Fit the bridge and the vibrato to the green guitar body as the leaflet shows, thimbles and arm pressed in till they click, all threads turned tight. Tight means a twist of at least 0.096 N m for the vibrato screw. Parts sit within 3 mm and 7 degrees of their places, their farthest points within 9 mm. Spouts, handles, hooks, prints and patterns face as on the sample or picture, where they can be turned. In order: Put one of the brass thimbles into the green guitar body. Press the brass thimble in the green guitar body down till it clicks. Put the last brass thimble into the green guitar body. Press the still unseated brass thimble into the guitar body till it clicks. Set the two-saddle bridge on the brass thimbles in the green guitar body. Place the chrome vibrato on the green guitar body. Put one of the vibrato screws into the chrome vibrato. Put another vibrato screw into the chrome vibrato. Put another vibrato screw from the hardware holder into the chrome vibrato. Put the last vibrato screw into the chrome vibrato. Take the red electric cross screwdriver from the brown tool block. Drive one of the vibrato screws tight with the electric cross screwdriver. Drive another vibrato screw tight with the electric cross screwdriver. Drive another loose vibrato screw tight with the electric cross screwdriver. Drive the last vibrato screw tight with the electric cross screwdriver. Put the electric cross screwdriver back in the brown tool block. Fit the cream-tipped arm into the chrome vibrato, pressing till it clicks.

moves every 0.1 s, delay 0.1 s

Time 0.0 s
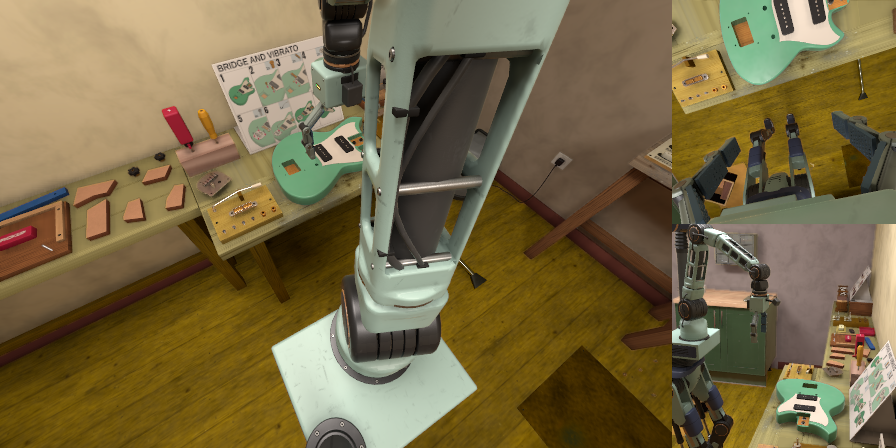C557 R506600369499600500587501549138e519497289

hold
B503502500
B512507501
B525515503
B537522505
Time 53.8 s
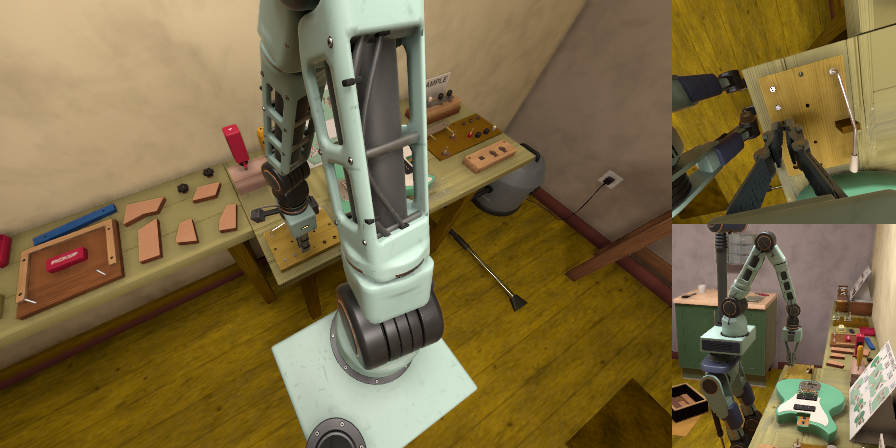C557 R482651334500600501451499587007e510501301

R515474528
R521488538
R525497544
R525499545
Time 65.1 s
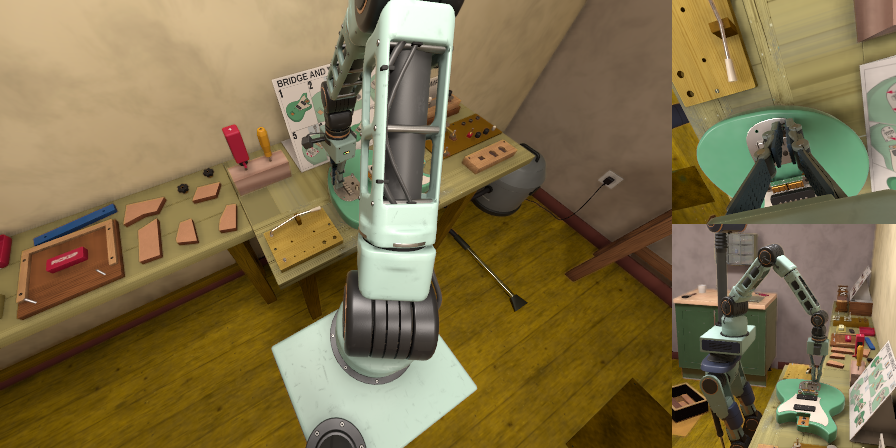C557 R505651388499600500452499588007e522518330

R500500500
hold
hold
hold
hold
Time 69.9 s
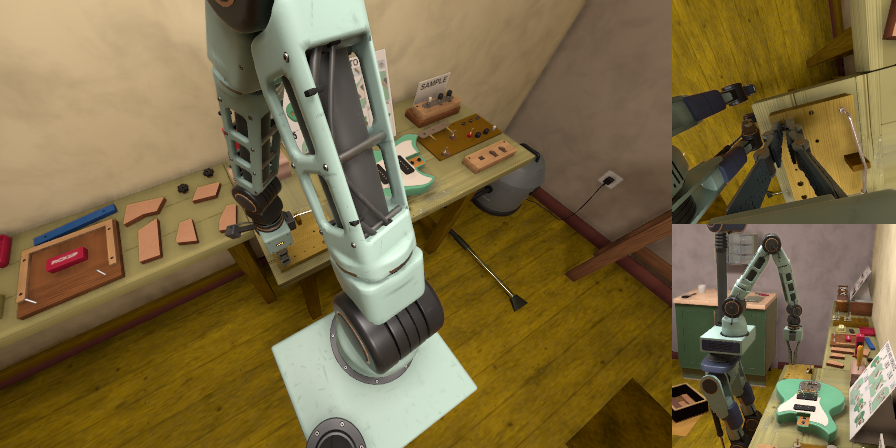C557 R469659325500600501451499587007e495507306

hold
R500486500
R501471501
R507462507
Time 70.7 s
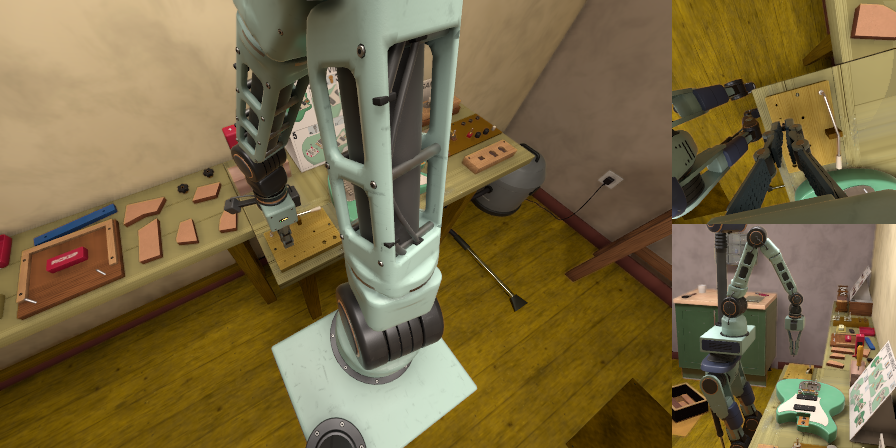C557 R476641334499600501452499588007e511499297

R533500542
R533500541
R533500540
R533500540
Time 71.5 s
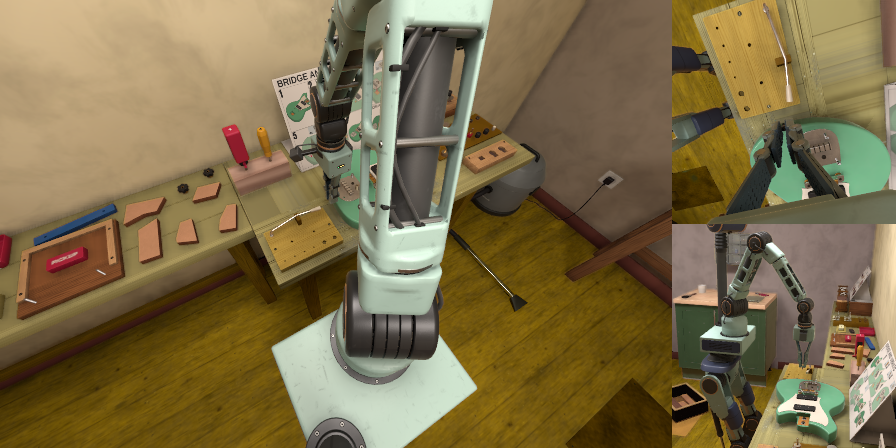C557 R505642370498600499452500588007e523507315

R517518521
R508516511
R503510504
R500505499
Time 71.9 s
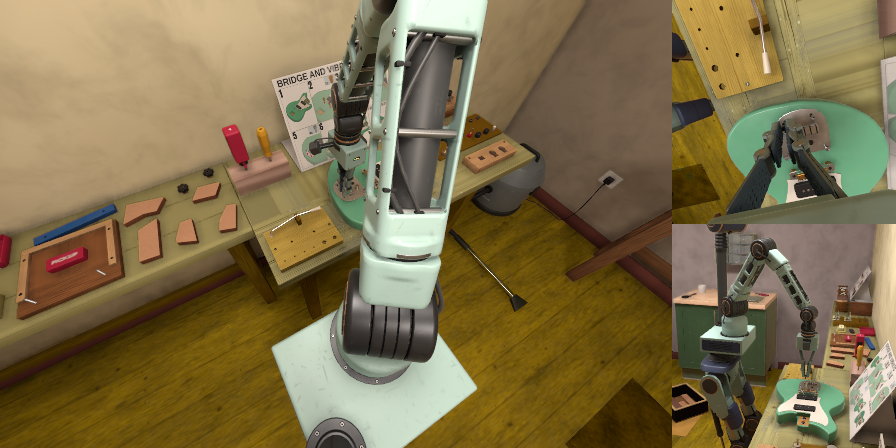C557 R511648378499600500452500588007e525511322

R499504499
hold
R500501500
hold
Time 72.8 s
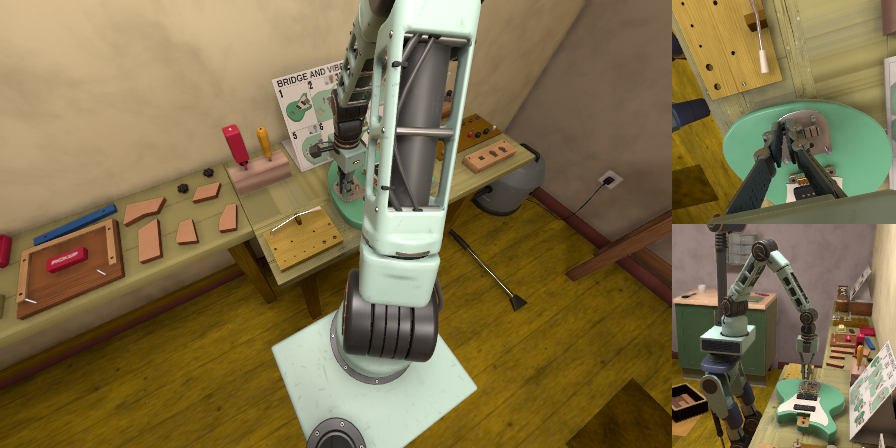C557 R511650378499600500452499588007e525512323

R500506500
R500506500
R499505501
R500500500500500500500
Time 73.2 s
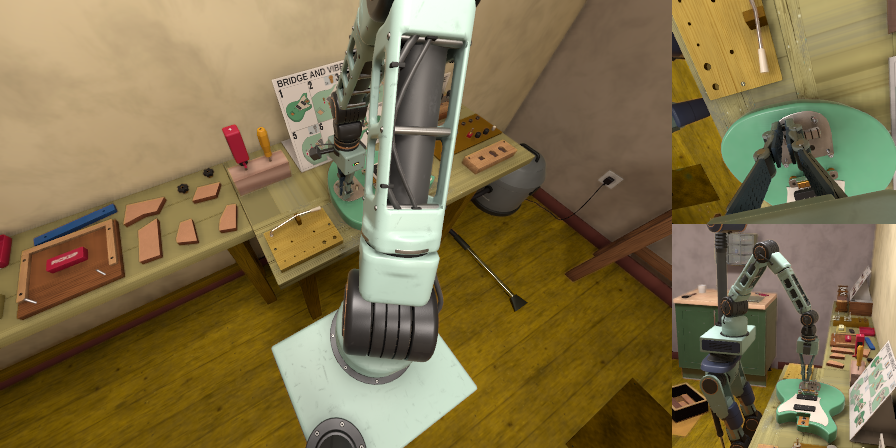C557 R511652378499600499452500588007e525513325

hold
hold
hold
hold
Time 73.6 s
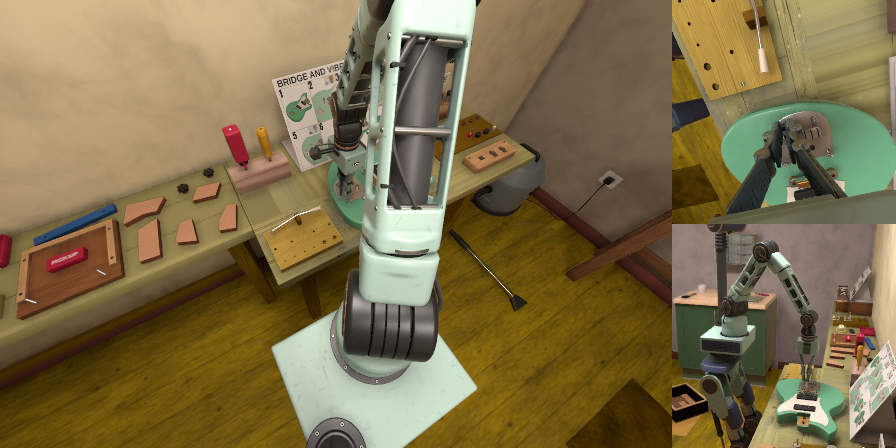C557 R511651378499600499452500588007e525513324

hold
R500500501501500500510
R500500501501500500506
hold
hold
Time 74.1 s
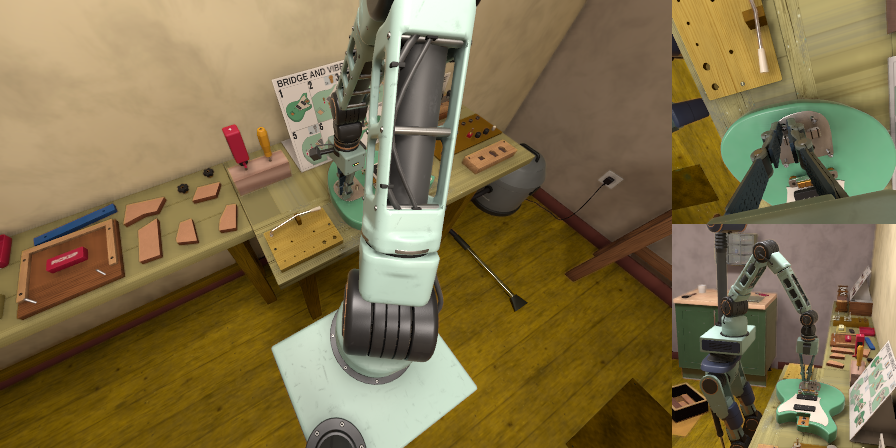C557 R511652378499600500452499588013e525513324

hold
hold
R500486500
R498471500500502500508
R488461502500511500500
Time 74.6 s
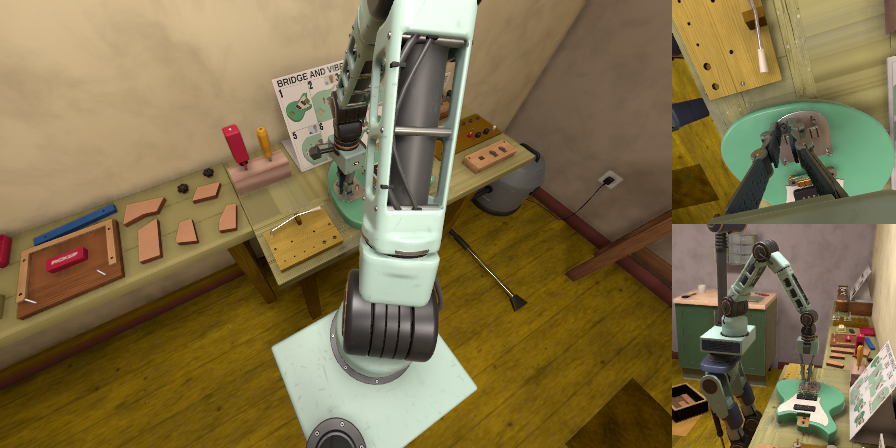C557 R510645378499600500453499588016e525510320

R477459505500521500514
R466464508500526500500
R460469509499526500510
R456473511499526500500
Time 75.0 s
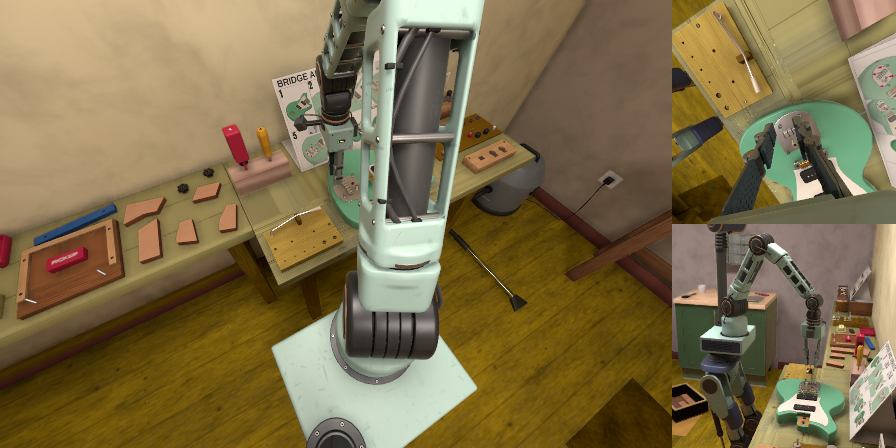C557 R497629381499600500486500599036e518506313

R454475511500527500509
R454476511500527500500
R454475511500526500510
R455476511500526500500
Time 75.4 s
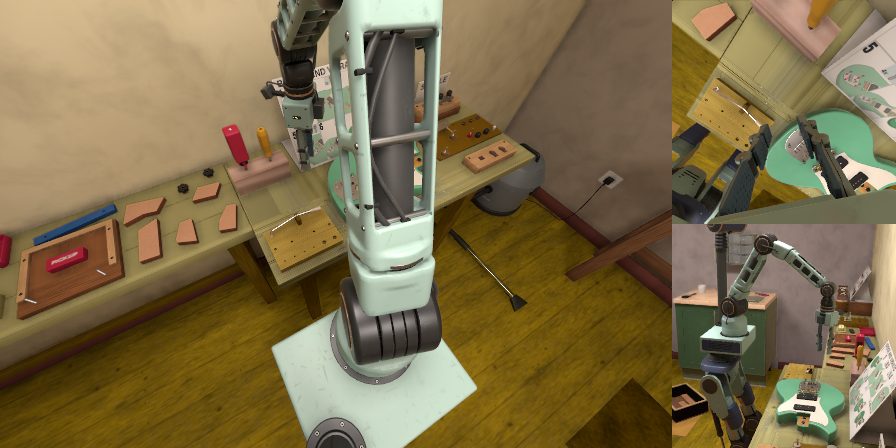C557 R479619385499600500521500598047e509507314

R454475511501526501509
R455476511501526501500
R455476511500526500509
R453478513500527500500
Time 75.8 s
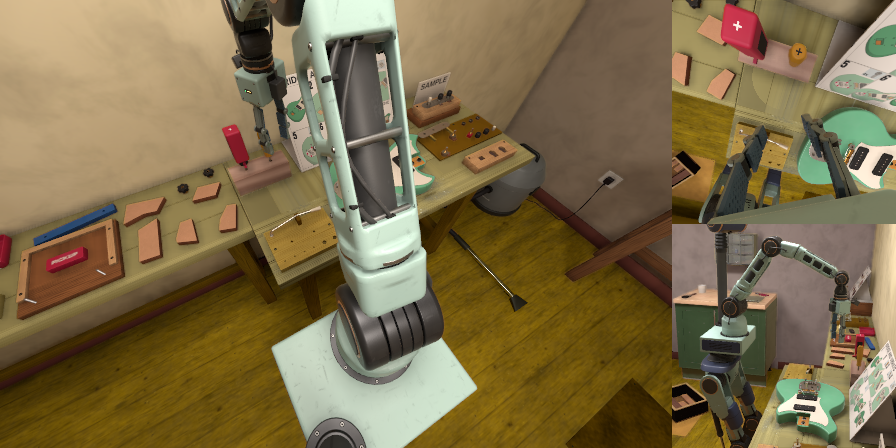C557 R457607390499600500561501579065e498511317

R452483516500526500509
R454491520501525500500
R456499523501522501500
R465505522501514501500
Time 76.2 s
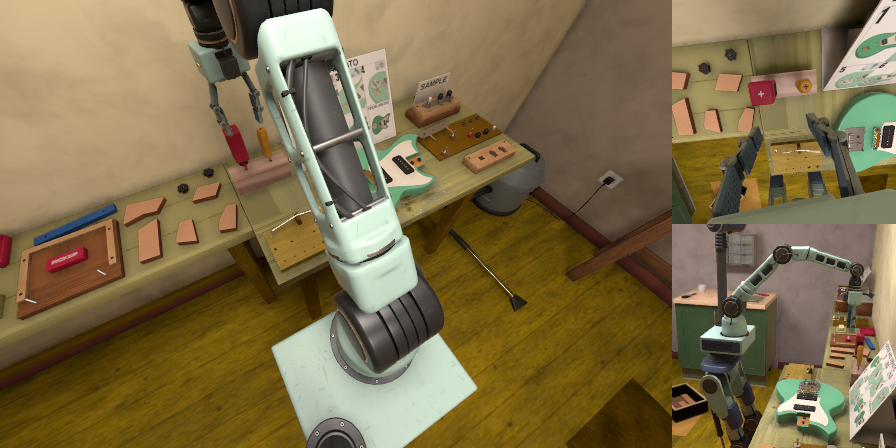C557 R439602397500600500584500555074e485524325

R476508518
R488506511
R496503504
hold
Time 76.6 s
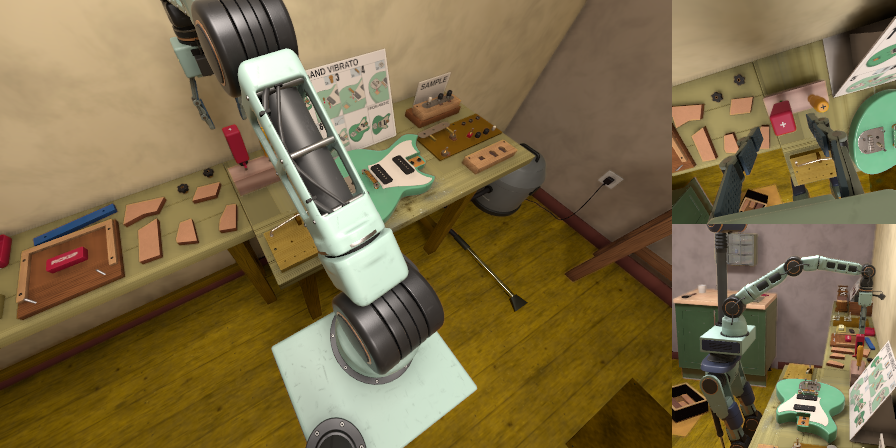C557 R430605403500600500588500548074e480532330

hold
R501507498
R501516495500500500493
R501528496
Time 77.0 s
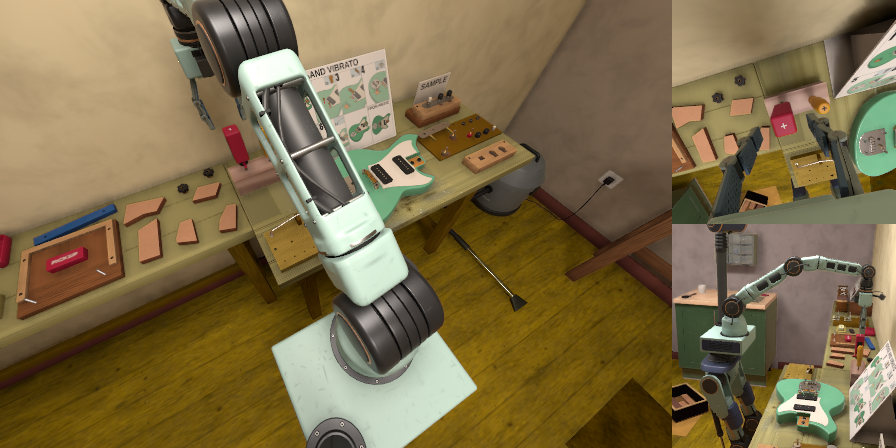C557 R430607402499600500588501548074e480531329

R500537499500500500485
R500544500
R500544500500500500496
R500535500
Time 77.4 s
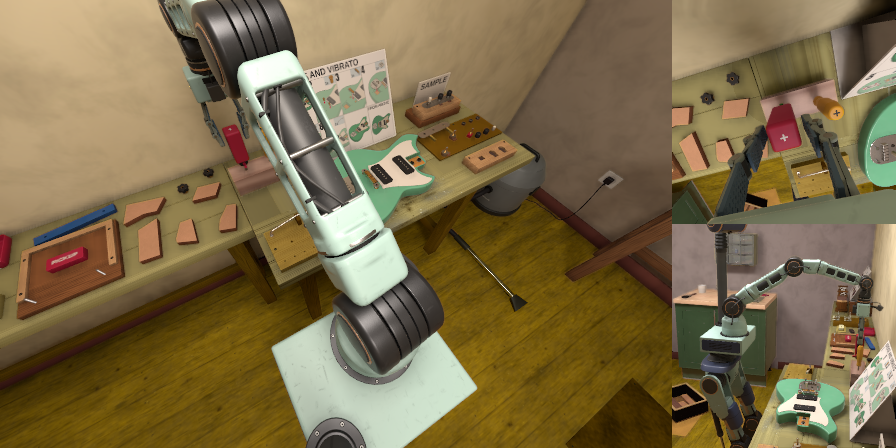C557 R430623401499600500588501548057e479534331

R499524500
R500512500
R500504500
hold
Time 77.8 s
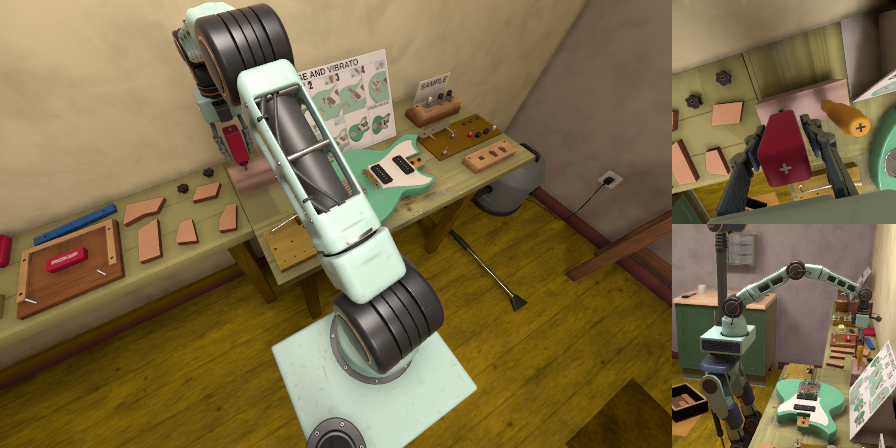C557 R430632401500600500588500548056e478536332

R500499500500500500460
R500499500500500500460
R500500500500500500460
R500500500500500500460
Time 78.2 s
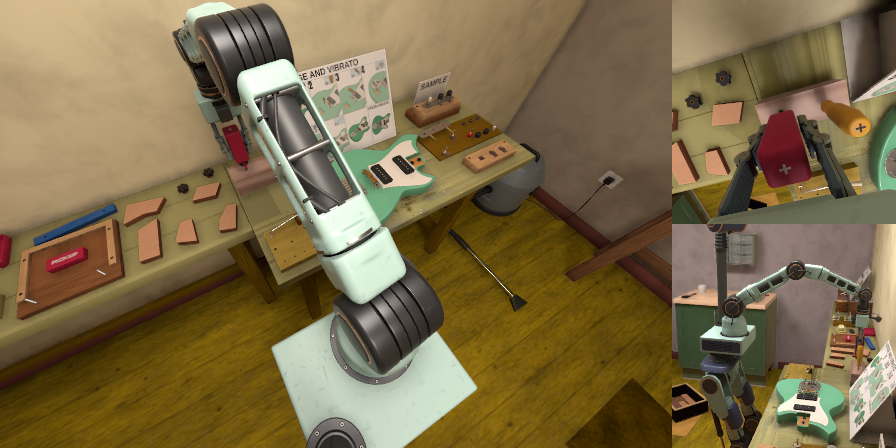C557 R430632401499600500588500548041e478536332

R500500500500500500490
R500500500500500500490
R500500500500500500490
hold
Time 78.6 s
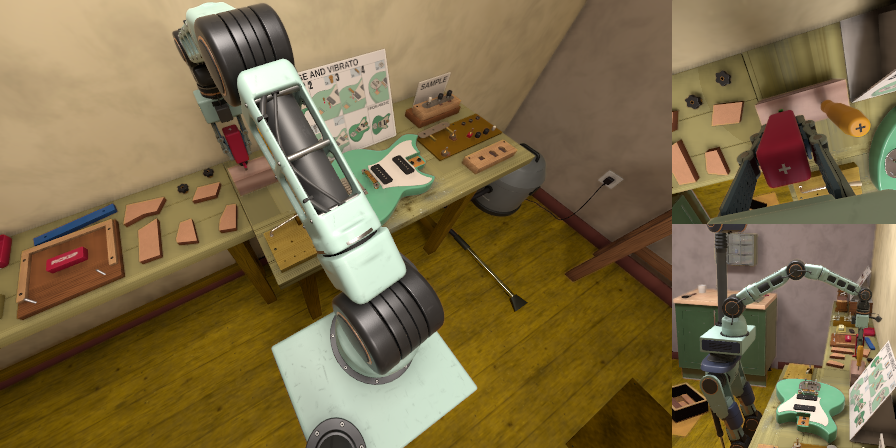C557 R430632401499600500588500548041e478536332

hold
hold
R500486500
R500471500
R500455500
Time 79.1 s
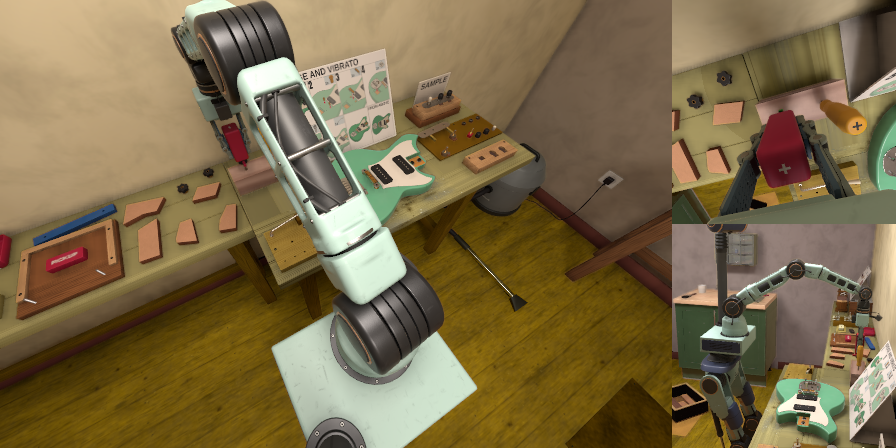C557 R430626401500600500588500548041e479534331

R502450500
R512452498
R525461495
R539477493
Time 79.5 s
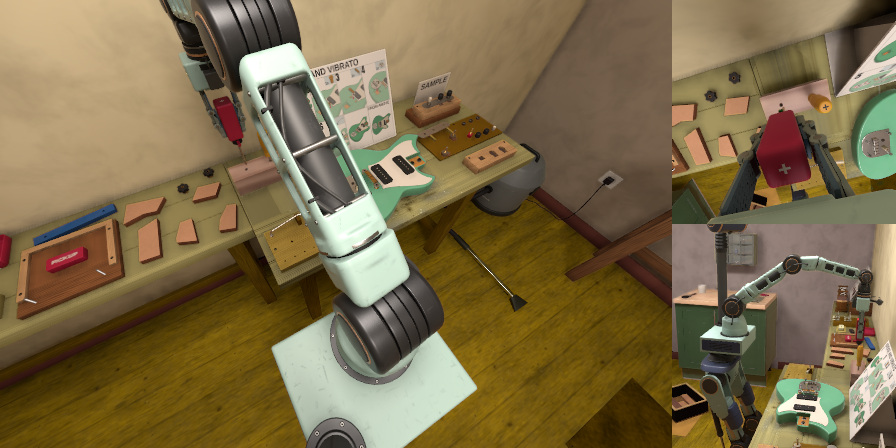C557 R436607400499600500588500548041e484526327

R548493491
R551501491
R553502490499499500500
R552502490
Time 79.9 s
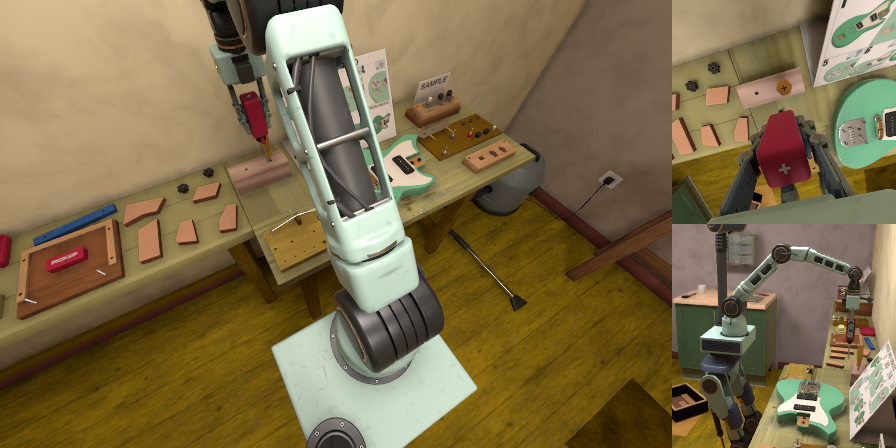C557 R457606397499600500587501548041e496514320

R551501490
R551501491
R550501491
R551501490
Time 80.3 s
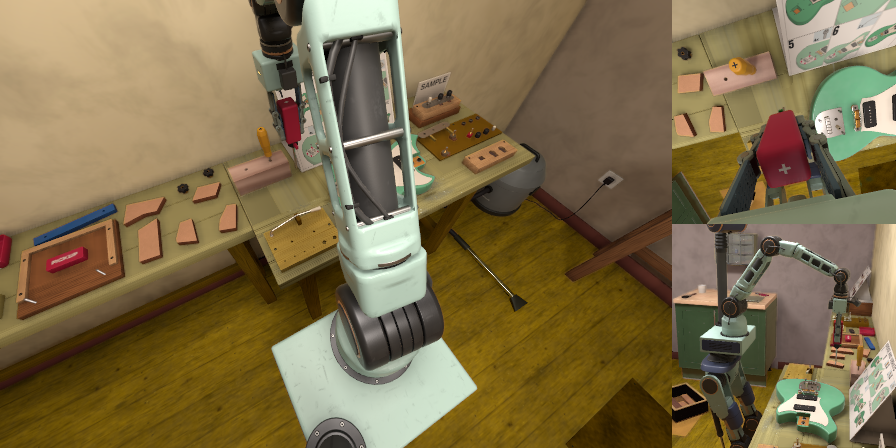C557 R482607392499600500587501549041e506508313

R552501490
R552504490
R546508491
R530517494
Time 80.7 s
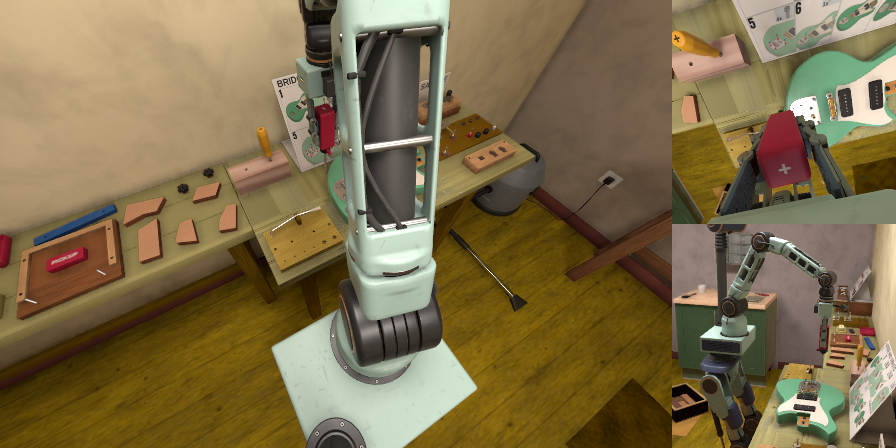C557 R501609389499600500587501549041e514504309

R514523497
R504519499
R500507501
hold
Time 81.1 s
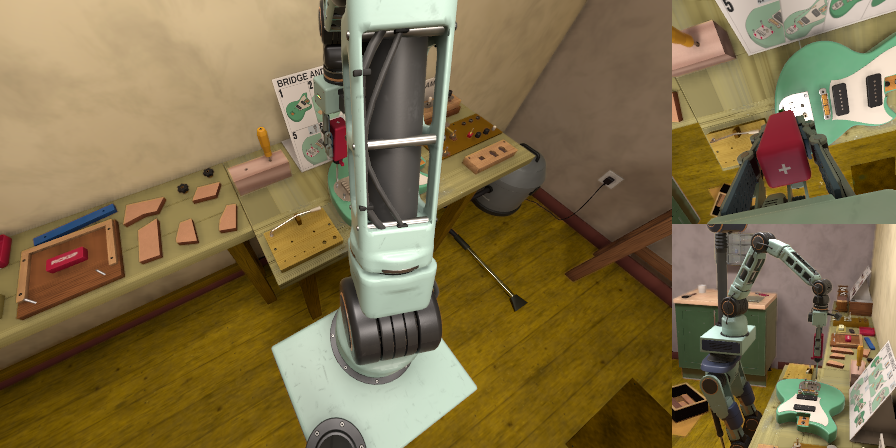C557 R505617388499600500587501549041e514505311

hold
hold
R500500498
R500501498
R500503498
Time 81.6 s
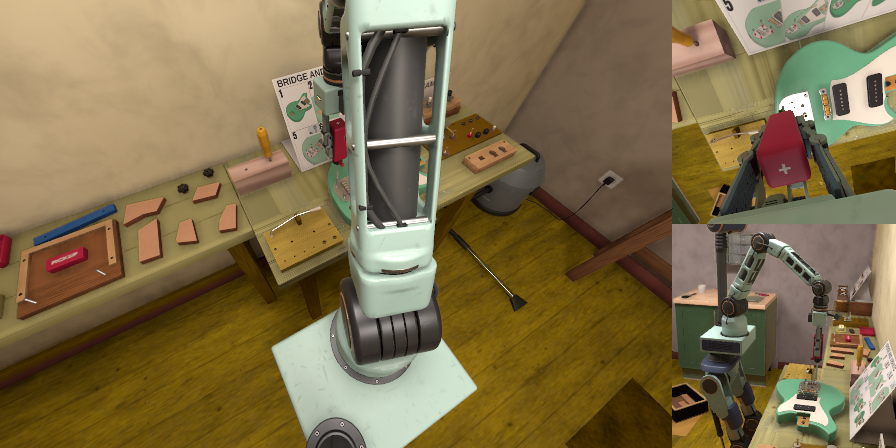C557 R505617388499600500587501549041e514505311

R500506499
R500507500
R500509500
R500510500
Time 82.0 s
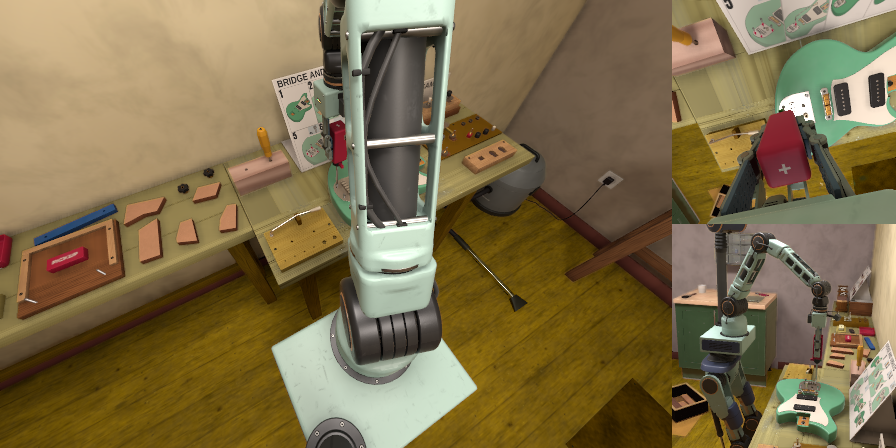C557 R505618388499600500587501549041e514505312

R500510500
hold
R500511500
hold
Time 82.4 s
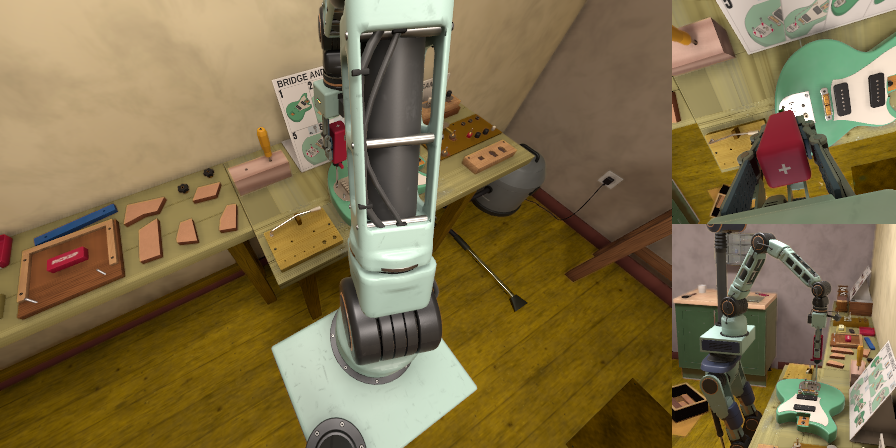C557 R505619388499600500587501549041e514505312

R500511500
R500511500
R500511500
R500511500
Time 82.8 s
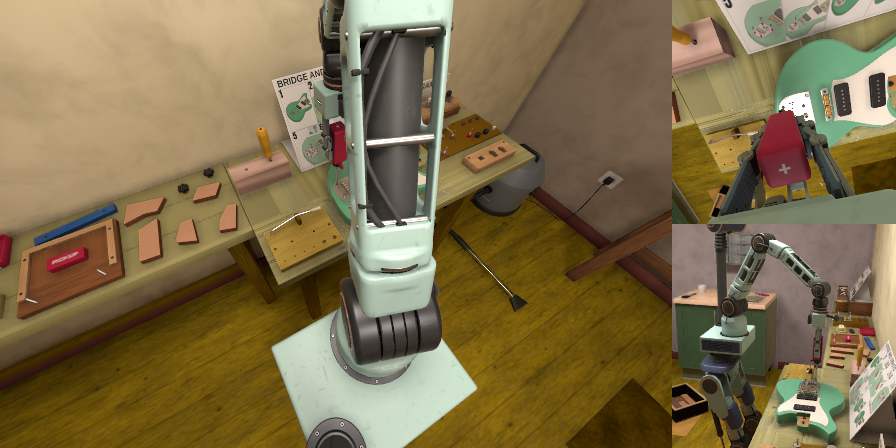C557 R505619388499600500587501549041e514505313

R500511500
R500511500
R500511500
R500511500
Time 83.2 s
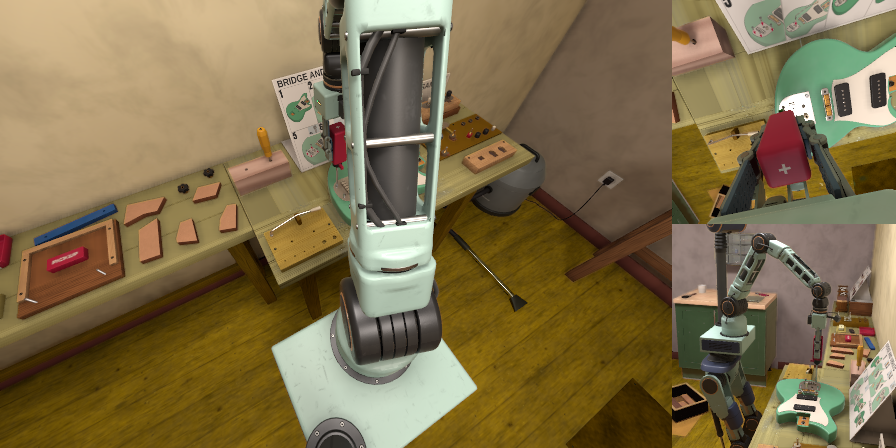C557 R505620388499600500587500549041e514506313

R500511500
R500511500
R500511500
R500511500
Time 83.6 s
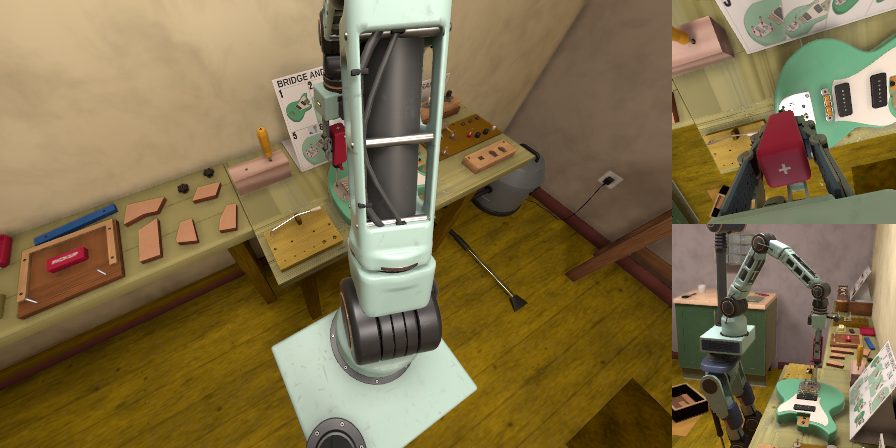C557 R505620388499600500587501549041e514506313

R500511500
R500511500
R500511500
R500511500
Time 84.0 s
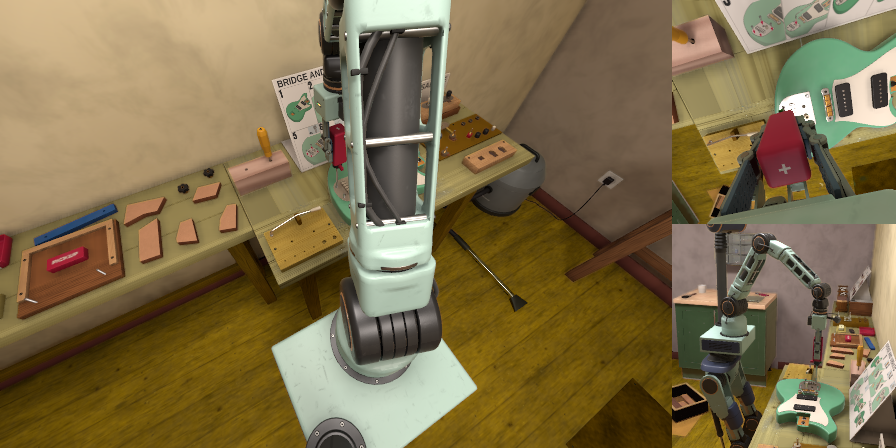C557 R505621388499600500587501549041e514506313

R500511500
R500511500
R500511500
hold
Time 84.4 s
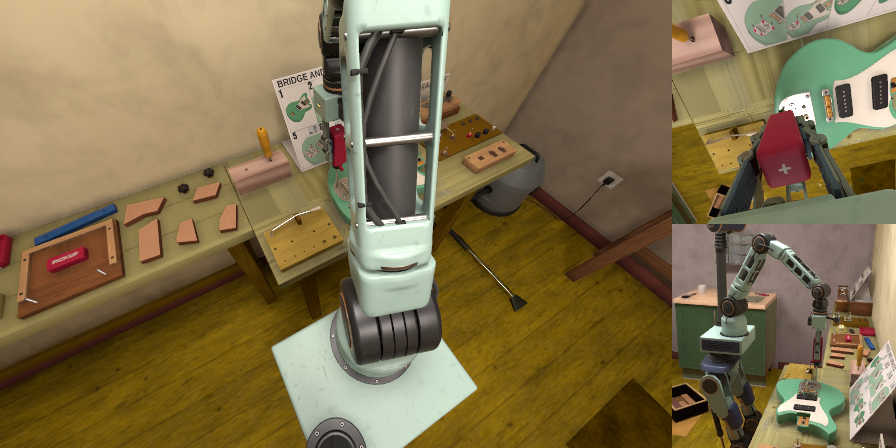C557 R505621388499600500587500550041e514506314

R500511500500501500500
hold
R500512500
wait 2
R500498500
R501486497
R506476488
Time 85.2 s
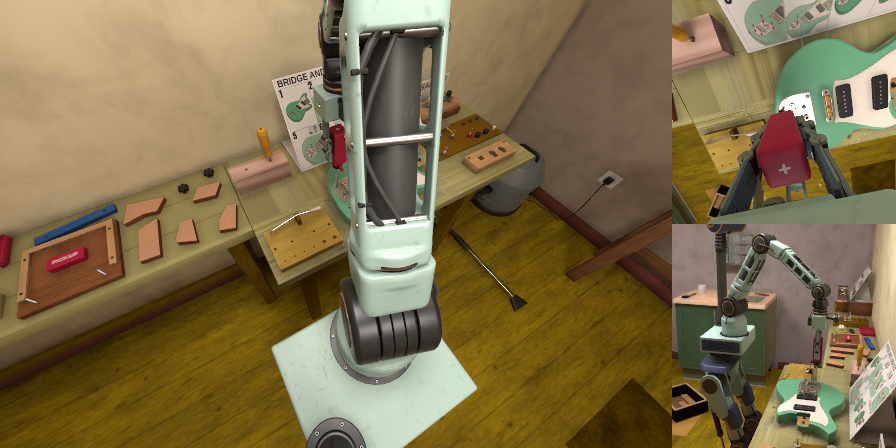C557 R505621387499600500587500550041e514505310

R511473478
R513492476
R512506479
R508508488
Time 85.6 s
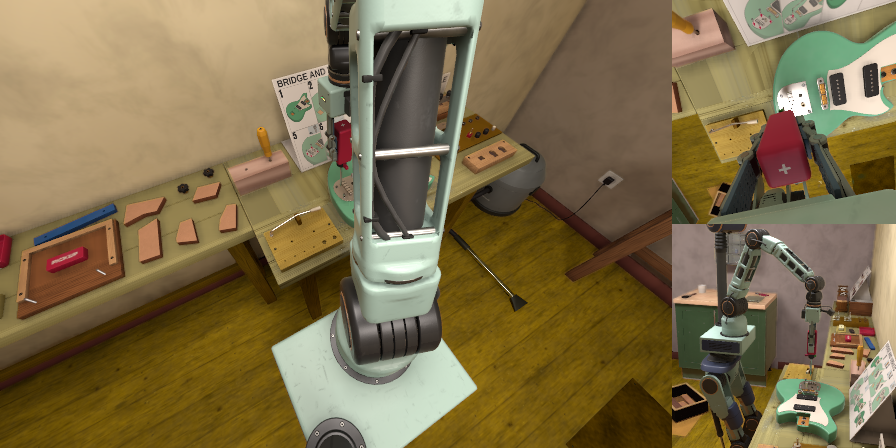C557 R510615378499600501587500549041e517501302

R503503496
R500501500
hold
hold
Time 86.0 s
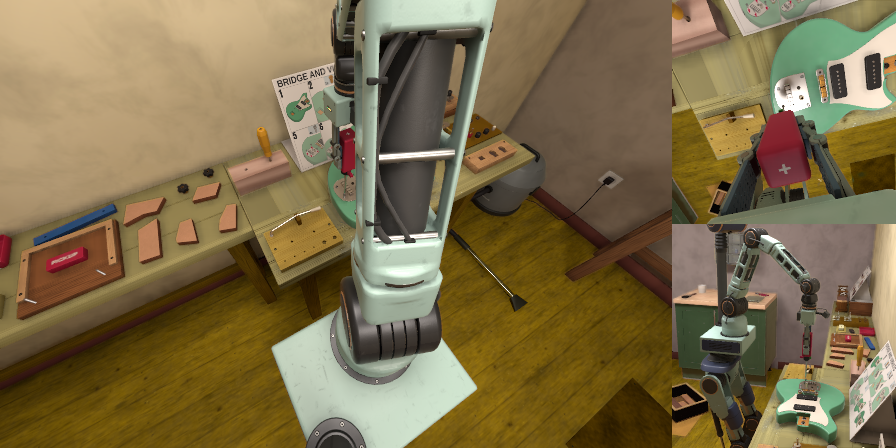C557 R511616377500600500587500549041e517501302

hold
R500501501
R500502501
R500505501
R500507500
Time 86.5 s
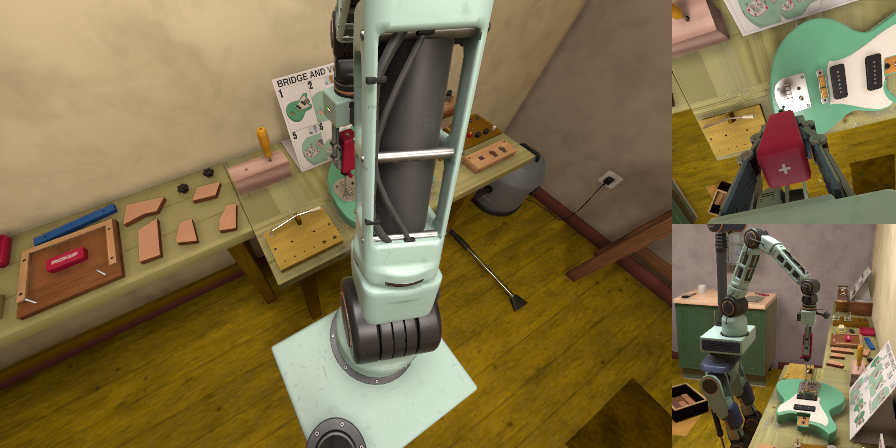C557 R511617378499600500587500549041e517501303

R500507500
R500509500
R500510500
R500511500
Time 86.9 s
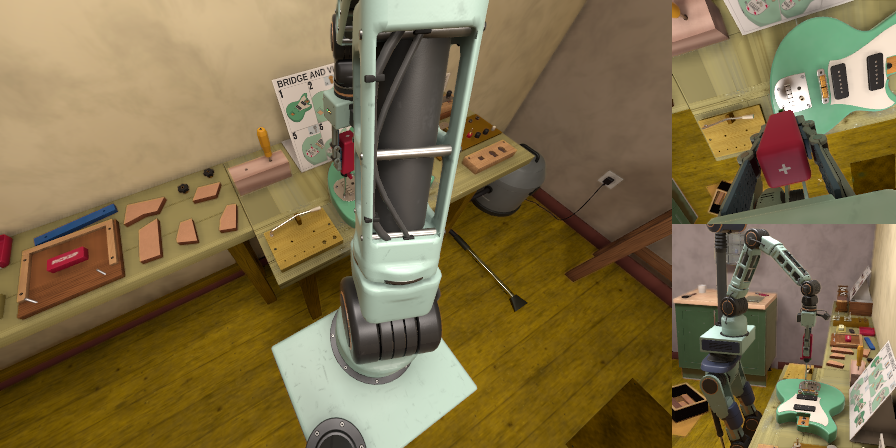C557 R511618378499600500587501549041e516501304

hold
R500511501
R500511501
R500512500
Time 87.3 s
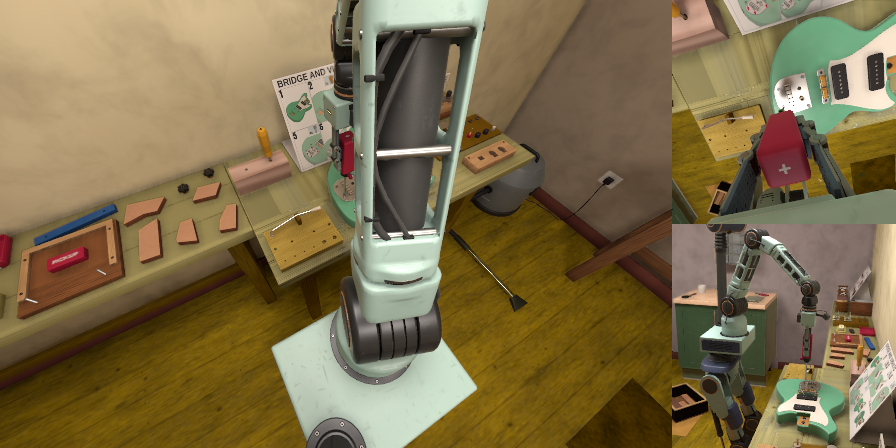C557 R511619378499600500587501549041e516501305

hold
R500512500
hold
R500512501
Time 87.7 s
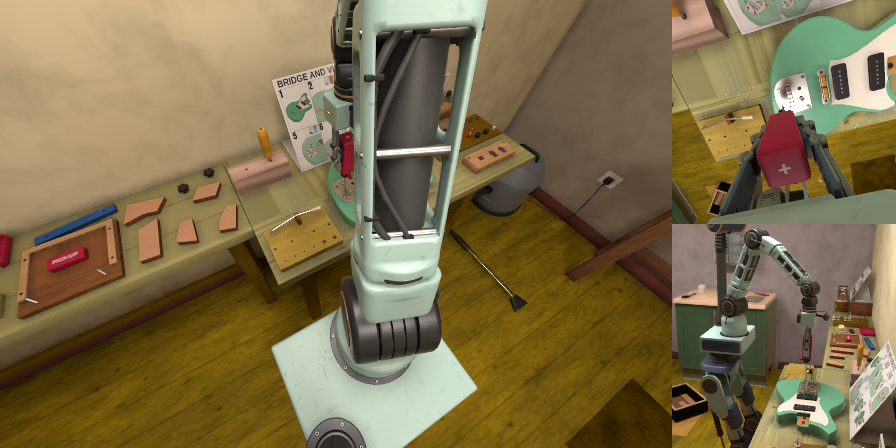C557 R511619378499600500587501549041e516501305

hold
R500512500
hold
R500512500
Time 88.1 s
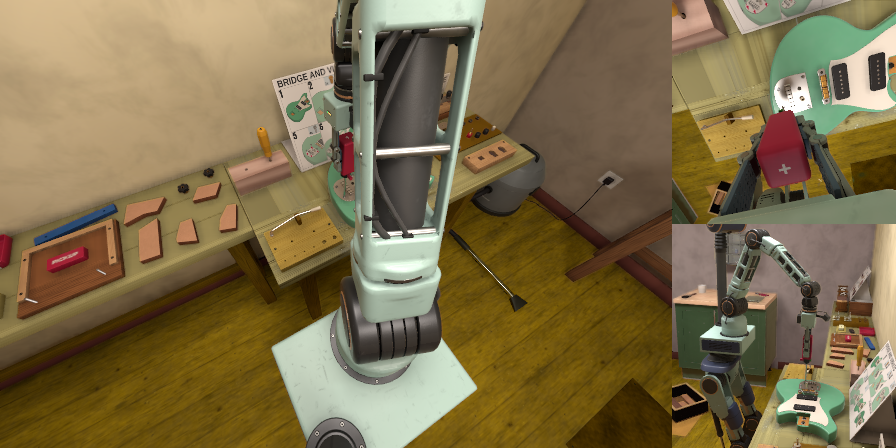C557 R511620378499600500587501549041e516502305

hold
R499512501
hold
R500512500
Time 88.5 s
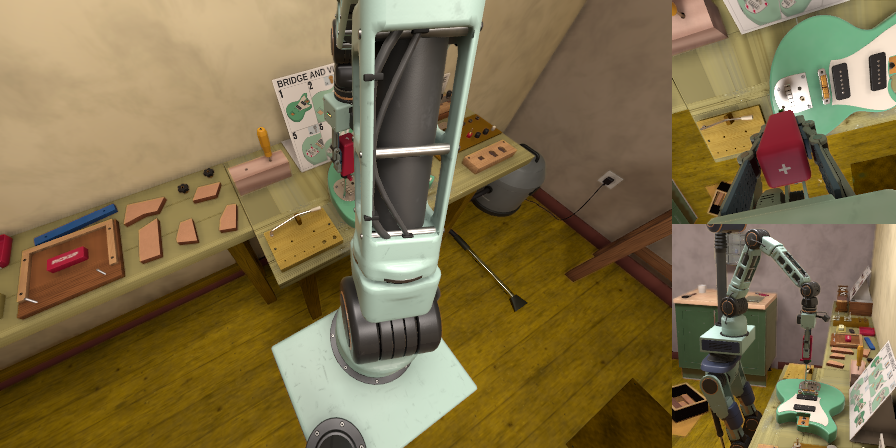C557 R511620378500600500587500549041e516502305

R500512500
hold
R500512501
hold
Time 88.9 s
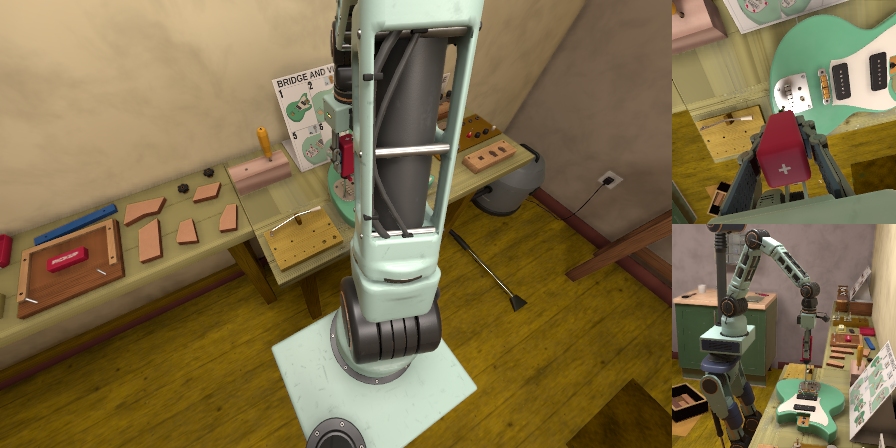C557 R511621378499600500587500549041e516502306

hold
R500511500
R500500501500500500500
hold
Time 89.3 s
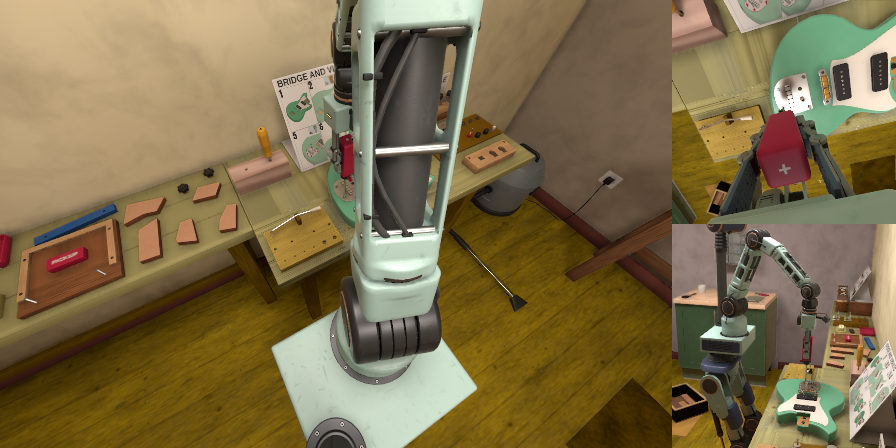C557 R511621378499600500587501550041e516502305

R500500501
hold
hold
R500489501
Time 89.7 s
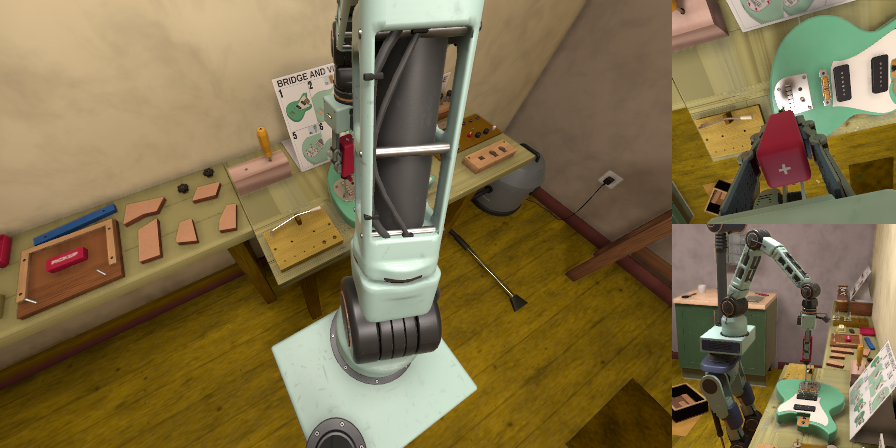C557 R511621378499600499586501551041e516502305

R502480502
R511473504501503500500
R522475505501503500500
R529493507500502500500
